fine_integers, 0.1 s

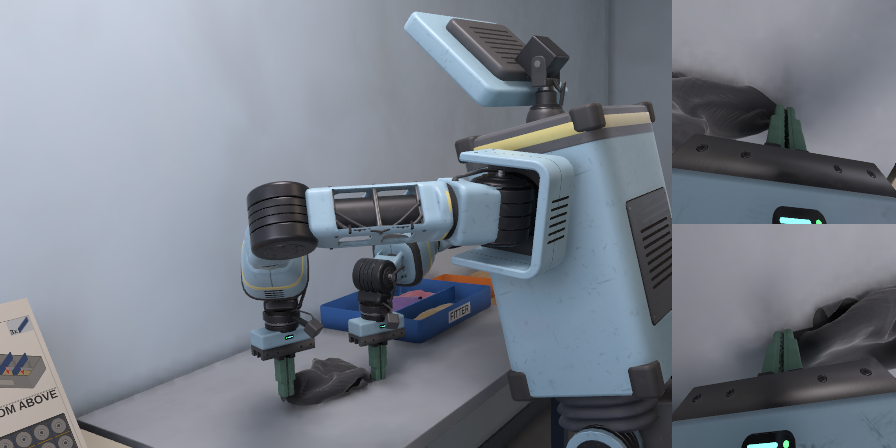R 371 87 13, 0 1 -100, 35 94 1, 3. L 427 312 44, 0 -1 -100, 32 95 0, 2. Base. Camera -451 1272 534, 60 -78 -14, -79 -60 -5
37063,8721,1339,-5638,-30890,-122,258,42692,31220,4363,5108,30954,-83,244,0,0,0

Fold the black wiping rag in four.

36963,8529,991,-5641,-30833,-5,656,42734,31209,4388,5115,30954,-83,0,6,-10,1
